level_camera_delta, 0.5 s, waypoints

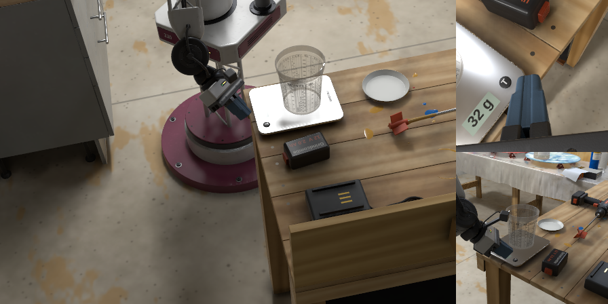R -108 1314 1309, 62 65 -44, -58 0 -81, 0. Camera 1398, -8 74 67, 99 11 0

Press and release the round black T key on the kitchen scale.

R555536514500500500501
